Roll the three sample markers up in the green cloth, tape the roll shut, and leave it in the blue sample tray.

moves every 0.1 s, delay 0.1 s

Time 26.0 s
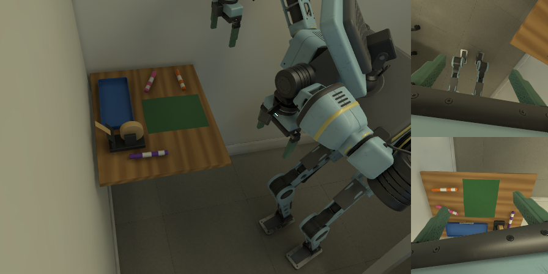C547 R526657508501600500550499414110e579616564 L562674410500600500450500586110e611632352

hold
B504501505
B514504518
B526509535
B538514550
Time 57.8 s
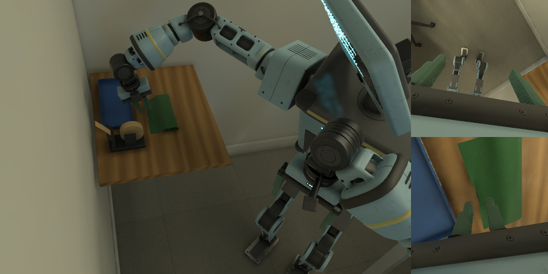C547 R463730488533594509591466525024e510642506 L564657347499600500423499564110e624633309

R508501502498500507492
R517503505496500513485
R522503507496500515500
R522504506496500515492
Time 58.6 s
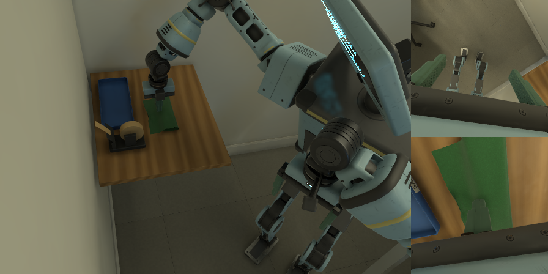C547 R476732492501600500596499527000e522619510 L564657347499600500423499564110e624633309

R507507501
R512503503
R520502505
R525502507e506488497
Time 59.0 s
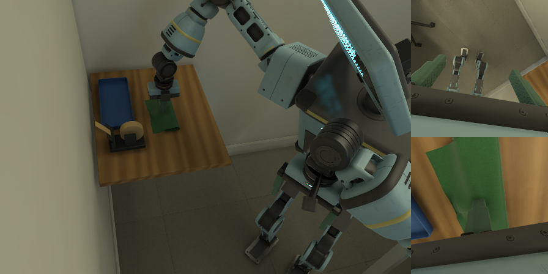C547 R480734493499600500596501527000e523617510 L564657347499600500423499564110e624633309

R527503508
R526503507
R521503505
R515502504
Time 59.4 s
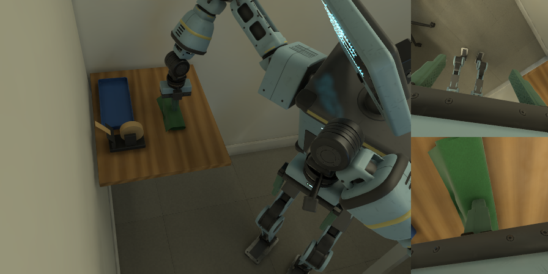C547 R491734496499600500596501527000e527612509 L564657347499600500423499564110e624633309

R507498502
R499494500
R480494495
R465498491
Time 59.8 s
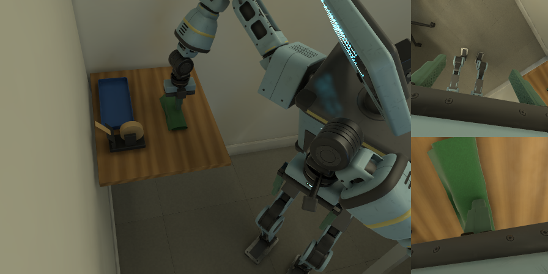C547 R493733496500600500596500527000e529610509 L564657347499600500423499564110e624633309

R474505493
R492509498
R507506502
R514502504
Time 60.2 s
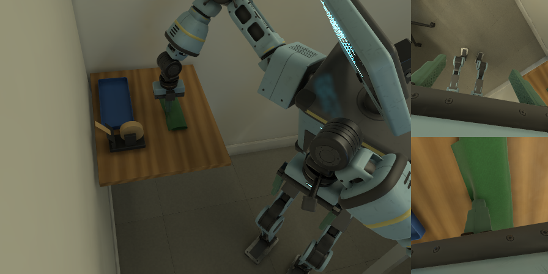C547 R484734494500600500596500527000e525615510 L564657347499600500423499564110e624633309

R521503505
R525502506
R528503507e505488496
R527503507e504490495
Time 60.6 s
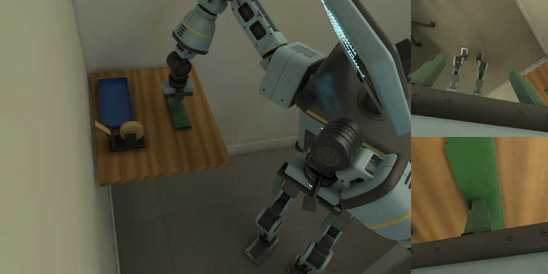C547 R493734496499600500596501527000e528611509 L564657347499600500423499564110e624633309

R521503506e503493497
R515502504
R508499502
R504493501
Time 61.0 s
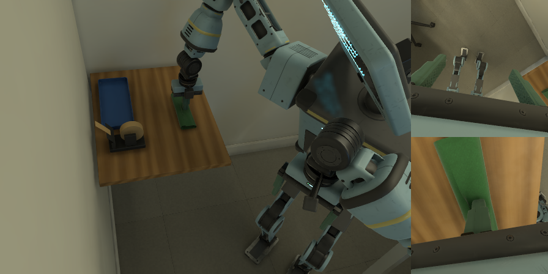C547 R500734498499600500596501527000e530607508 L564656347499600500423499564110e624633309

R501480501
R501472501
R501480500
hold
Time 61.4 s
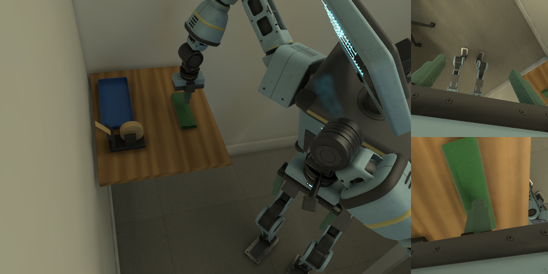C547 R501725499500600500596500527000e536603509 L564656347499600500423499564110e624633309

hold
hold
R486493490499500502510
R472486479498500505516
